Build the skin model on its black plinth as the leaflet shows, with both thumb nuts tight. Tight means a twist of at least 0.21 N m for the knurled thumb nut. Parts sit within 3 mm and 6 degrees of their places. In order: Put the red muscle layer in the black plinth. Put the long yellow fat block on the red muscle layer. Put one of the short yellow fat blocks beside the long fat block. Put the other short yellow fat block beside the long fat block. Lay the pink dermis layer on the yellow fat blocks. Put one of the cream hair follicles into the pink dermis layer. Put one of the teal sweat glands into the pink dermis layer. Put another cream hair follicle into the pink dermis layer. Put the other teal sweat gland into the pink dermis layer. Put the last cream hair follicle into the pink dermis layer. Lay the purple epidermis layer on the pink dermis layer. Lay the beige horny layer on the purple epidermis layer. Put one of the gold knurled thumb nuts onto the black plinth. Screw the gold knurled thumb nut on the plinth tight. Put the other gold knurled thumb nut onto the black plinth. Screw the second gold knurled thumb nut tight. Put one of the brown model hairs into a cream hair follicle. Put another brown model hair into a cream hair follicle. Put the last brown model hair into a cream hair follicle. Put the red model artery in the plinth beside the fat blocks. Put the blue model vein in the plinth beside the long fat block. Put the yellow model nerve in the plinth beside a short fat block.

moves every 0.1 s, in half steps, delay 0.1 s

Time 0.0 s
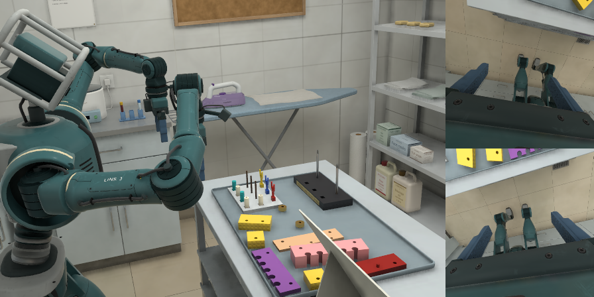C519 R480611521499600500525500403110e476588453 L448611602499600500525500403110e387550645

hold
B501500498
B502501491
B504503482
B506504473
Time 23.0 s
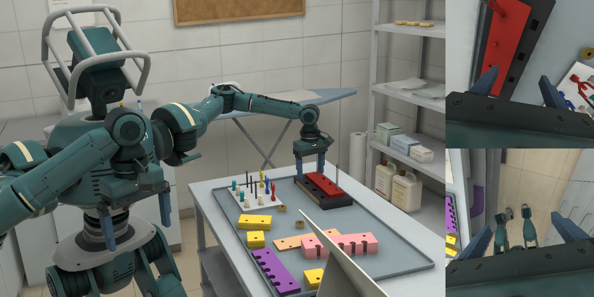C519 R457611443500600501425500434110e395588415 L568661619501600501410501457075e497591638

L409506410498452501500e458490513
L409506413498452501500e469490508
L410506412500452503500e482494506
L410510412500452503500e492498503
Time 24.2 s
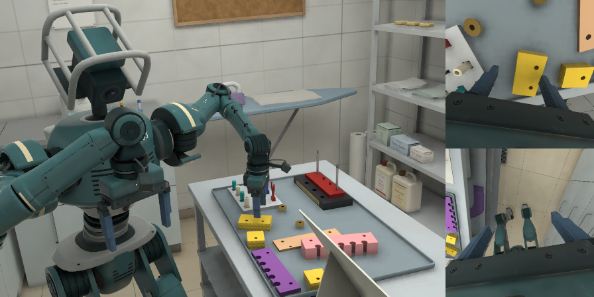C519 R457611443500600501425500434110e395588415 L522668574500600501472501404075e493590639

hold
R500496500
R500488500e500488500 L501502502e506490498
R500480500e500478500 Le510480497
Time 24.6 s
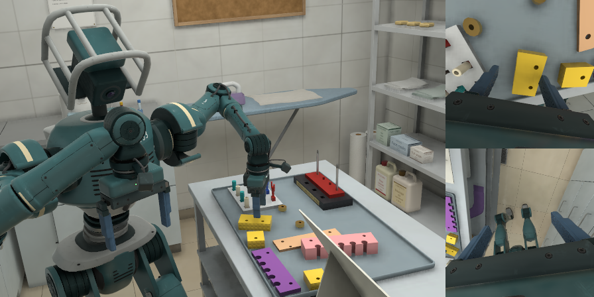C519 R457610443500600501425500434110e395588415 L522668574500600501472501404075e493590639

R500474500e500472500 Le515472494
R500470500e500470500 Le517470493
R500466500e500466500 Le519468492
R500462500e500462500 Le521466492
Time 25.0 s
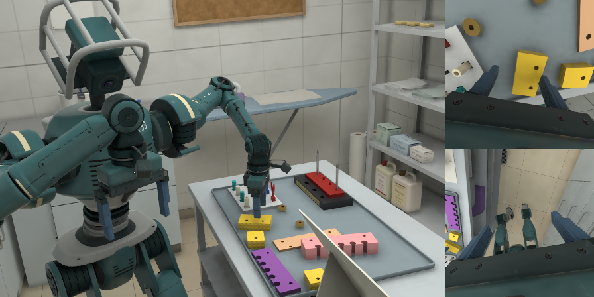C519 R457604443500600501425500434110e395582415 L522668574499600501472501404075e496585638

R500462500e500460500 Le522466489
R500462500e500460500 Le525468490
R500464500e500464500 Le522470489
R500466500e500466500 Le520472491
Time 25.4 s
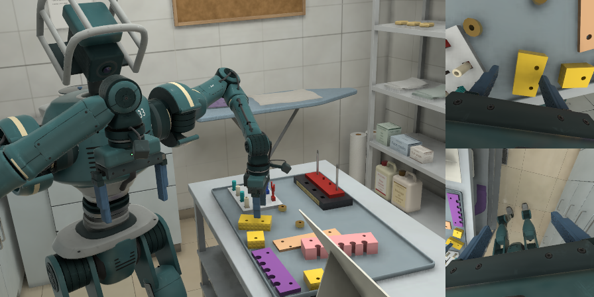C519 R457595443500600501425500434110e395574415 L522668574499600501472500404075e501577636

R500472500e500472500 Le517478490
R500480500e500478500 L502498499e514484492
R500486500 L500498500e508490494
R500492500
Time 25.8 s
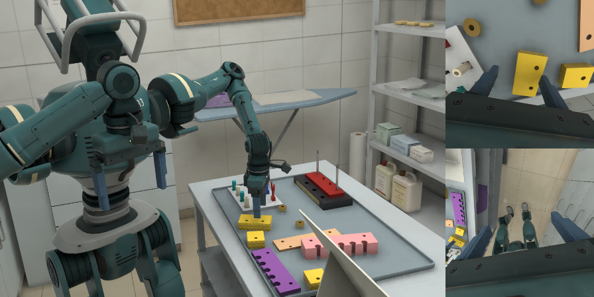C519 R457590443500600501425500434110e395567415 L522668574499600500472500404075e505572634

hold
hold
hold
L489504488501494502500
L478512479501488502500
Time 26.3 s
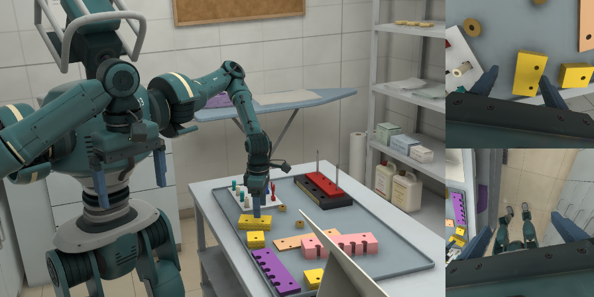C519 R457589443500600501425500434110e395567415 L522668574499600500472500404075e505572634

L479524481500490500500
L485532486
L493534493500498500500
L497530500
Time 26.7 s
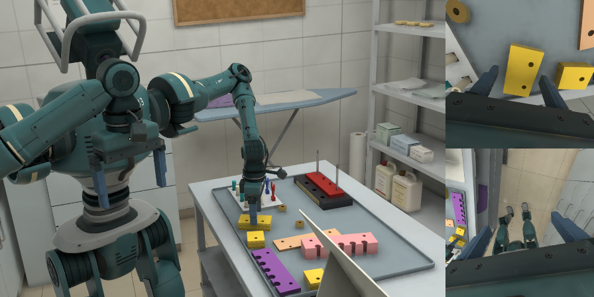C519 R457589443500600501425500434110e395567415 L518673570499600501478500402075e512574630

L500518500
hold
hold
L500500500500500500471
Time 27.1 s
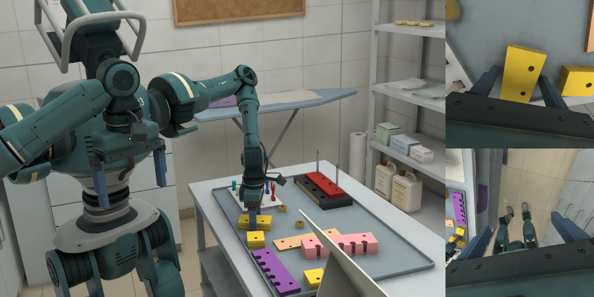C519 R457589443500600501425500434110e395567415 L517677570499600501479501402075e515575628

hold
hold
hold
hold
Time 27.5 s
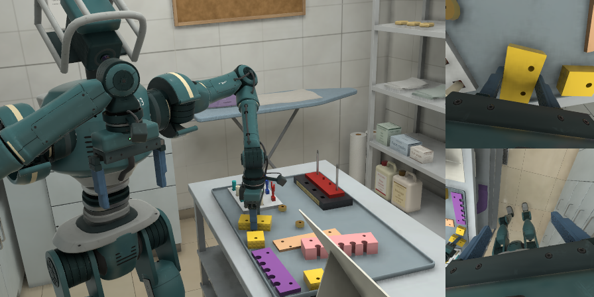C519 R457589443500600501425500434110e395567415 L517677570499600501479501402055e515575628

hold
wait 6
L502476503
L507450507500496500500
L522438521500480500500
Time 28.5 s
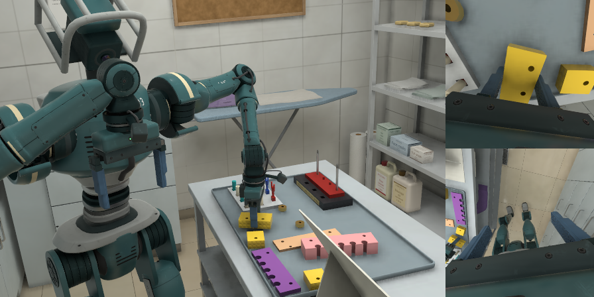C519 R457589443500600501425500434110e395567415 L518674571499600501479501402054e513574629

L543440536500462500500
L565446554500442500500
L582452567500428500500e443494526
L587454571499422498500e456502517
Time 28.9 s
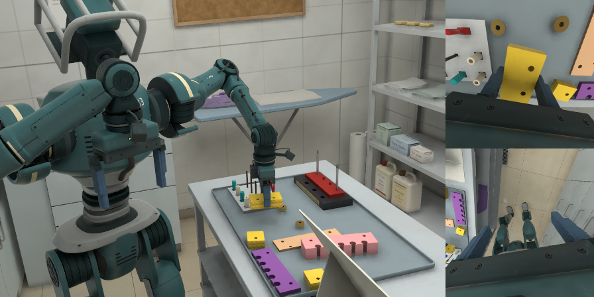C519 R457589443500600501425500434110e395567415 L529661580499600501513501401054e500570637

L588454572499418498500e469506512
L587456573502418499500e486508505
L585458572502422499500e503506500
L585456572502422499500e514506495
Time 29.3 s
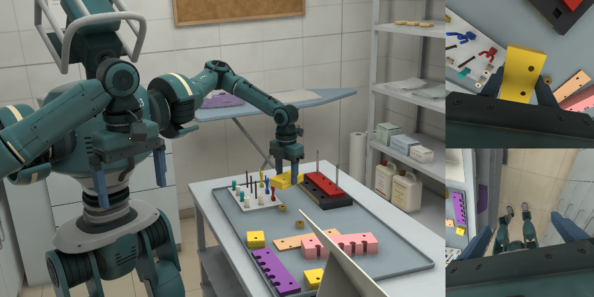C519 R457590443500600501425500434110e395567416 L548652596499600500568501427054e493571639

L587456571502422499500e521500492
L588456572502420499500e531508488
L587456571502420499500
L583466569500422500500
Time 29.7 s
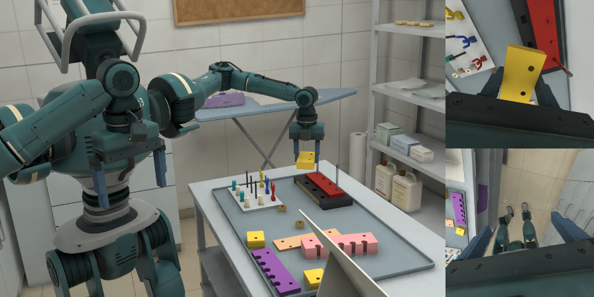C519 R457589443500600501425500434110e395567415 L567642611499600500597501478054e498572638

L577482563502428499500
L556520544502452499500
L532558524502476499500
L515582511502490499500
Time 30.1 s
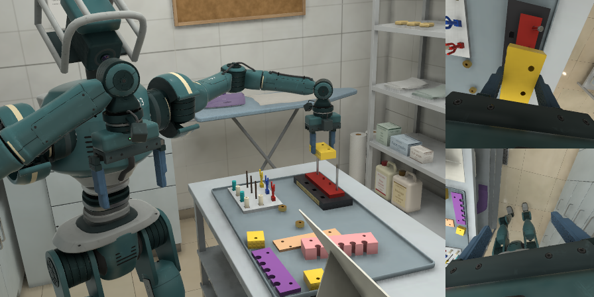C519 R457589443500600501425500434110e395567415 L581642623499600500597501522054e508573633

L505586504
L500572500
L498552501502502499500
L498526501
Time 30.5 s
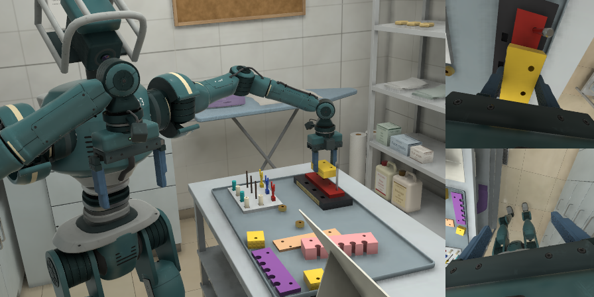C519 R457589443500600501425500434110e395567415 L582659624499600500597501525054e513575629

L499508498
hold
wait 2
L500502500
L500508500
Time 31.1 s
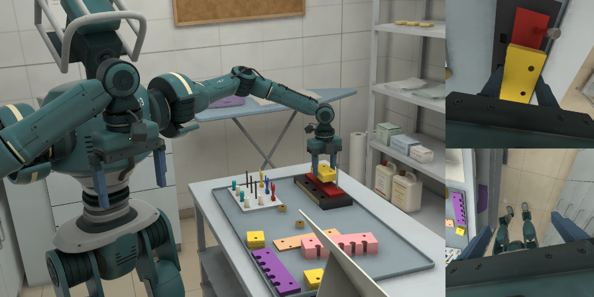C519 R457589443500600501425500434110e395567415 L582661624499600501597500524054e514575628

L500510500
L500510500
L500508500
L500508500
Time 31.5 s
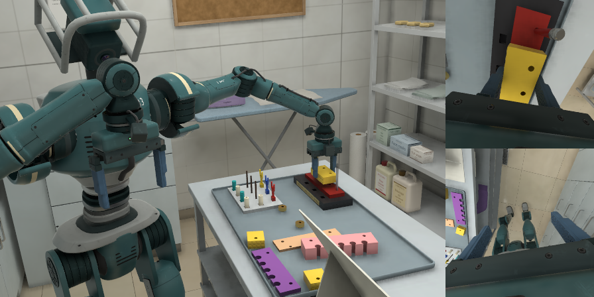C519 R457589443500600501425500434110e395567415 L582663624499600501597500524054e515576628

L499508498
L499506498
L500504500
L500504500
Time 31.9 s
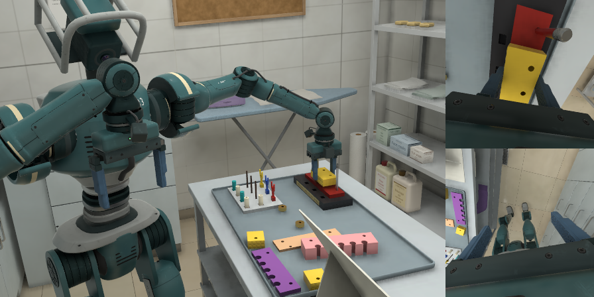C519 R457589443500600501425500434110e395567415 L582665624499600501597500524054e516576627

L500508500
L500508500
L500508500
L500508500
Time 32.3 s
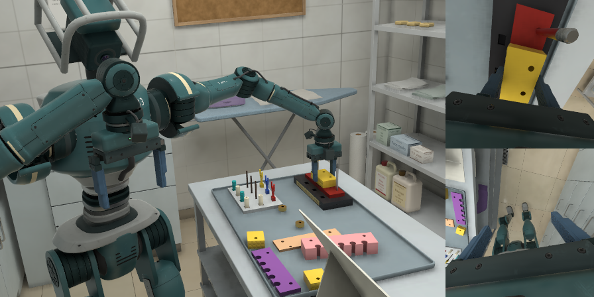C519 R457589443500600501425500434110e395567415 L582667624499600501597501524054e517576627

hold
hold
hold
L500500500500500500500
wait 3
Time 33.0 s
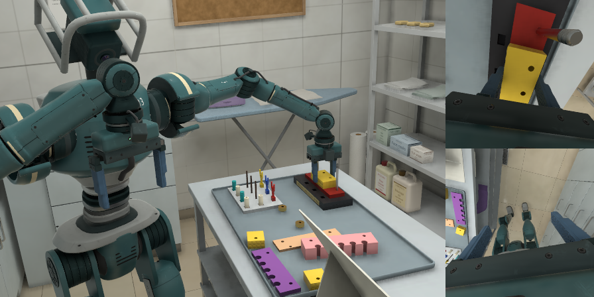C519 R457589443500600501425500434110e395567415 L582668624499600500597501524054e517576627

L500500500500500500514
L500500500500500500513
hold
hold
L500494500
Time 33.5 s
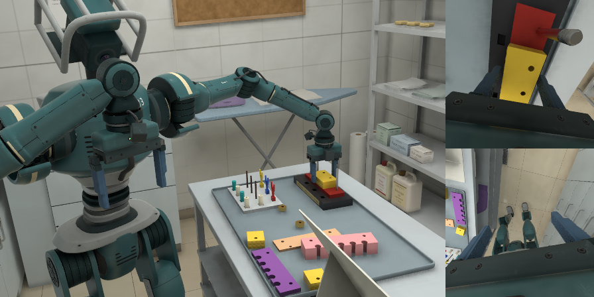C519 R457589443500600501425500434110e395567415 L582668624499600500597501524067e517576627

L500474500501500502500
L495452496501502502500
L487434489500508500500
L478422476500516500508
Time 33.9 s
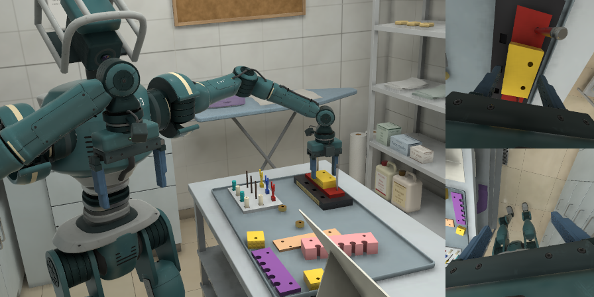C519 R457589443500600501425500434110e395567415 L582664623499600500597501524067e515575628

L464418457500528500500
L449430438500540500500
L434460422500550500500e459488522
L426494413501558502500e467494516
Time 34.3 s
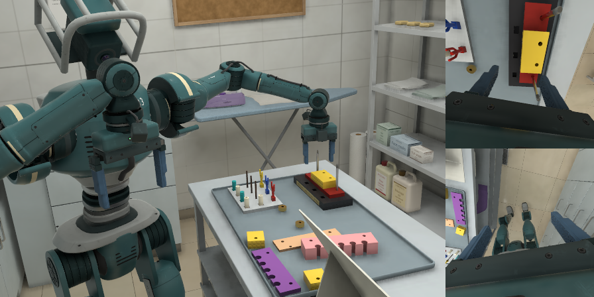C519 R457589443500600501425500434110e395567415 L574645614500600501600500504075e505571634

L424520407498560501500e480496509
L424534407498560501500e494498502
L421540406500562503500e506500498
L423540405500562503500e520504491
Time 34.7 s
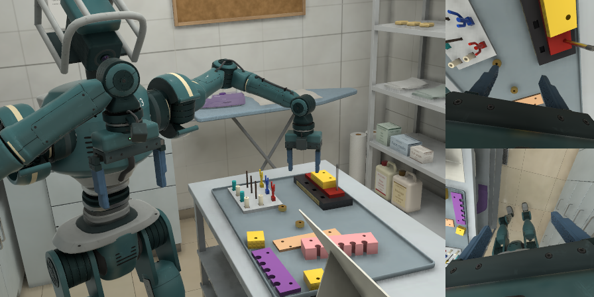C519 R457589443500600501425500434110e395567416 L558648595500600501592500461075e500570637

L426538406498562501500e530502486
L423540410498562501500e539504479
L422538408498562501500e551510471
L422538408500560500500
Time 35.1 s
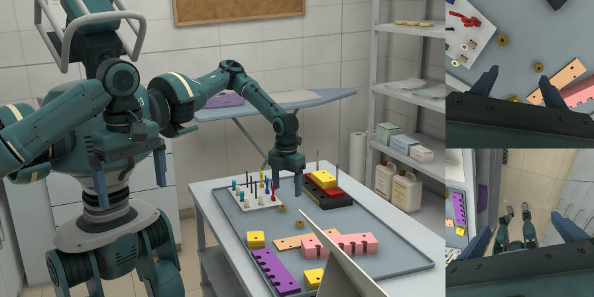C519 R457589443500600501425500434110e395567415 L542656575500600501564501424075e506570633

L426536406500560500500
L427536412501558502500
L437532425498550501500
L449524438498542501500
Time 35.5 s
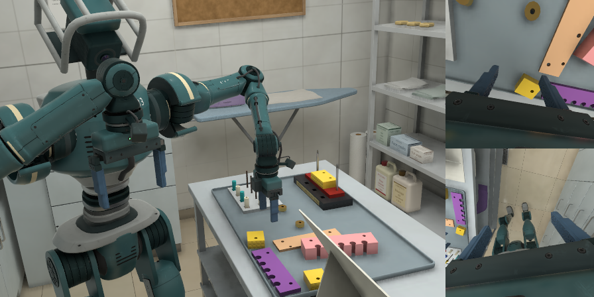C519 R457589443500600501425500434110e395567415 L527663557500600501529501404075e522575622

L463516455500530500500
L478510472500518500500
L489506488
hold
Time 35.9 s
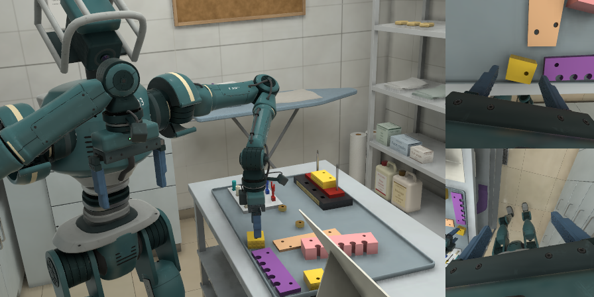C519 R457589442500600501425500434110e395567415 L516668545500600501500501400075e531581611

hold
hold
L500514500
L500530500498502501500
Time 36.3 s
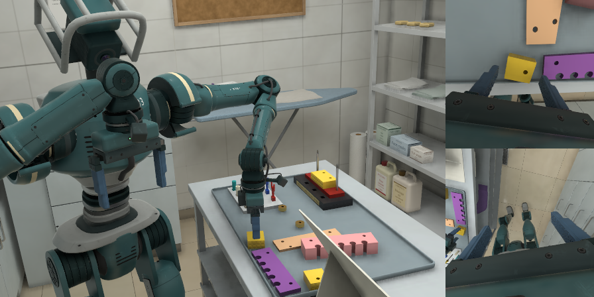C519 R457589443500600501425500434110e395567415 L516668545499600501500501400075e532581610

L500534500
L500530500
L500518500
hold
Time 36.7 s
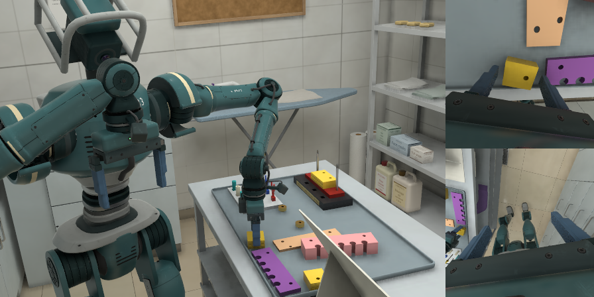C519 R457589443500600501425500434110e395567415 L516674545499600500499500400075e533583608

hold
L500500500500500500471
hold
hold
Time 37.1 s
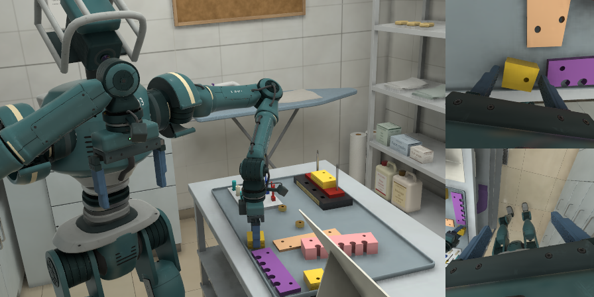C519 R457589443500600501425500434110e395567415 L516676545499600500499500400073e533583608

hold
hold
hold
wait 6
L501476504
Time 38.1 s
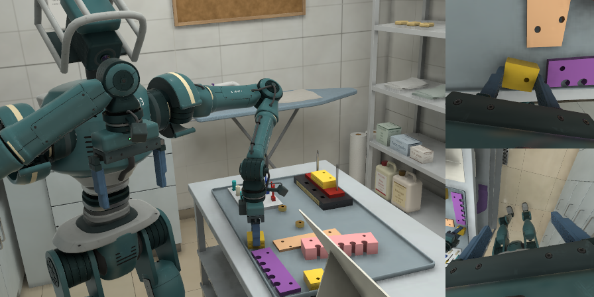C519 R457589443500600501425500434110e395567415 L516676545499600500499500400054e533583608

L505452511500498500500
L518442532500488500500
L532444556500474500500
L546450582500458500500e414460590
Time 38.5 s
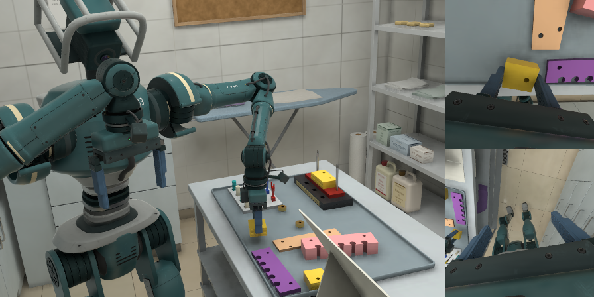C519 R457589442500600501425500434110e395567415 L519666549499600500505500400054e529579614

L557458601500448500500
L562464608500446500500
L562466608502446499500
L562466608502444499500e415480543
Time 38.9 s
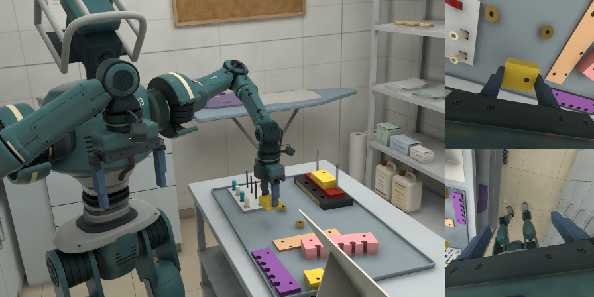C519 R457589443500600501425500434110e395567415 L531657571499600499542500409054e508570632

L562464608502444499500e427488532
L560466609500446500500e445492519
L563466610500446500500e462498512
L563464610502444499500e477500506
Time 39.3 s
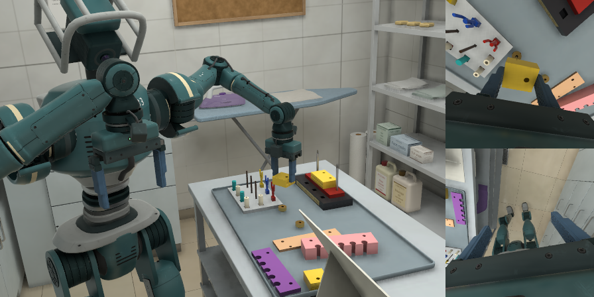C519 R457589443500600501425500434110e395567415 L545649595499600499576500435054e492567639

L562464608502444499500e490498503
L560466609503444500500
L562464608502444499500
L561468606502446499500
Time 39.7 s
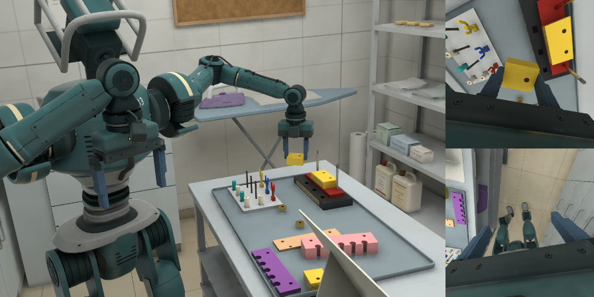C519 R457589443500600501425500434110e395567415 L558642619499600500596501472054e489567640

L562472608500446500500e532510490
L558484599500450500500e544516486
L551496586503456500500
L537504562504468499500
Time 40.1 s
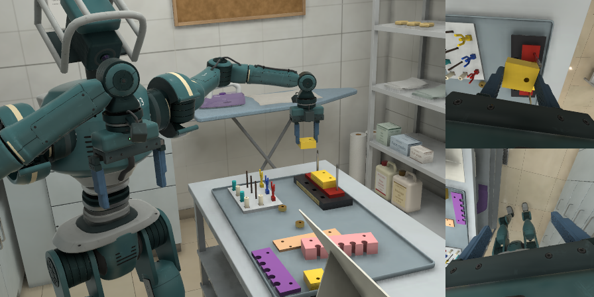C519 R457589443500600501425500434110e395567415 L571636641499600499599501511054e496569638

L525508541503480500500
L512506521502490499500
hold
hold
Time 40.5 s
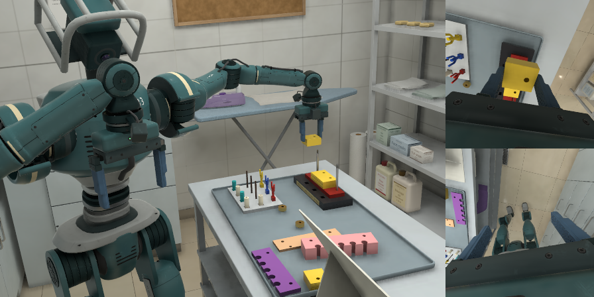C519 R457589443500600501425500434110e395567415 L576638649500600501597500525054e503570635

hold
L505502479503502505500
L509504461504502509500
L511510463504500509500
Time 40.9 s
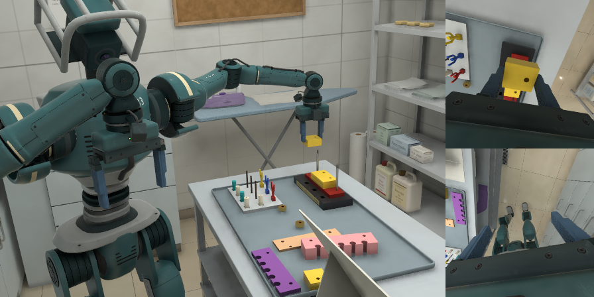C519 R457589443500600501425500434110e395567415 L576638646497600502597502524054e504570635

L507516478
L502512489
hold
hold
